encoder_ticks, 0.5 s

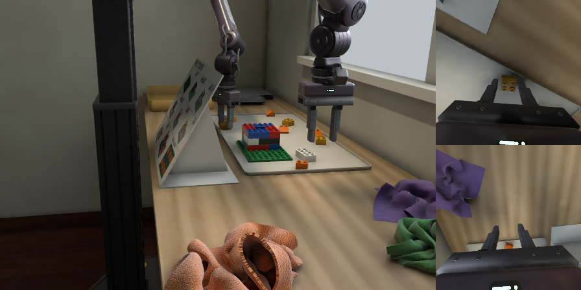R joints 59 73 -94 106 -59 -18 31, 355 -348 136, 0 0 -100, -100 3 0, 40. L joints 59 53 -125 107 -34 -33 -24, 247 236 26, 0 0 -100, -39 92 0, 46. Torso joints 869. Base. Camera -33 -1217 394, 16 94 -29, 99 -17 1
2716,2878,981,3257,1371,1848,2396,40,2720,2648,626,3264,1662,1677,1775,46,869,0,0,2048

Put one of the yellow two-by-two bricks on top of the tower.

2716,2878,981,3257,1371,1848,2396,40,2719,2653,624,3266,1672,1677,1768,0,868,0,0,2048
